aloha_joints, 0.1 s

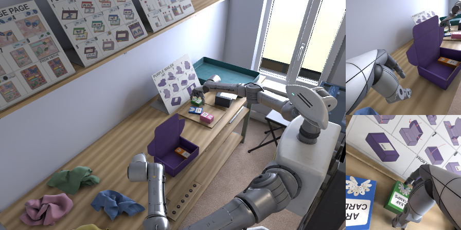R joints 60 48 -63 37 81 -37 6, 826 -550 27, 2 0 -100, 99 -10 2, 61, tips 10 -1 134, 16 104 136, 7 47 80, -11 43 71. L joints 45 73 -49 117 80 -37 26, 631 236 174, -3 -37 -93, -85 50 -18, 17, tips 15 -28 134, 17 -74 135, 7 -47 80, -11 -43 71. Torso joints 718. Base. Camera 36 859 1172, 46 -64 -62, -82 -58 -1
[0.786, 1.281, -0.862, 2.038, 1.395, -0.645, 0.448, 0.16, 0.015, -0.028, 0.134, 0.017, -0.074, 0.135, 0.007, -0.047, 0.080, -0.011, -0.043, 0.071, 1.042, 0.844, -1.104, 0.647, 1.407, -0.647, 0.112, 0.58, 0.010, -0.001, 0.134, 0.016, 0.104, 0.136, 0.007, 0.047, 0.080, -0.011, 0.043, 0.071, 0.718, 0.000, 0.000, 0.000]

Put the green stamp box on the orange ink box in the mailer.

[0.787, 1.281, -0.862, 2.038, 1.396, -0.645, 0.448, 0.16, 0.014, -0.027, 0.134, 0.016, -0.074, 0.135, 0.007, -0.047, 0.080, -0.011, -0.043, 0.070, 1.042, 0.844, -1.107, 0.649, 1.403, -0.647, 0.118, 0.55, 0.011, 0.001, 0.134, 0.016, 0.101, 0.136, 0.006, 0.048, 0.079, -0.011, 0.044, 0.071, 0.718, 0.000, 0.000, 0.000]
